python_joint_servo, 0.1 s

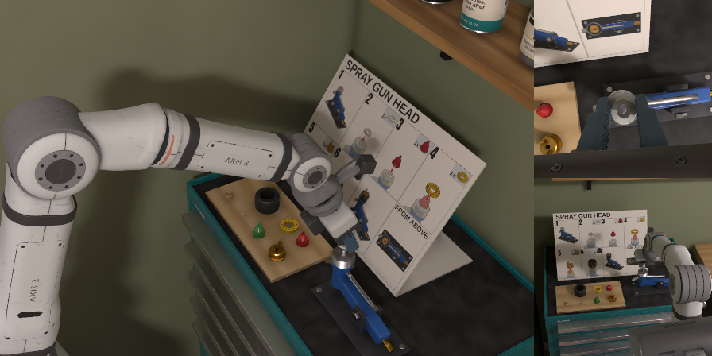R joints 16 12 106 0 36 0, 598 -158 152, 41 -13 -90, -28 -96 0, 24. Torso joints 503. Camera -67 -661 980, 52 56 -65, 73 -68 1
arm.servo_j([0.285, 0.210, 1.857, -0.007, 0.627, 0.006])
arm.gripper.move(0.024)
torso.move(0.503)

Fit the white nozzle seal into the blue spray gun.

arm.servo_j([0.280, 0.222, 1.867, -0.011, 0.606, 0.013])
arm.gripper.move(0.020)
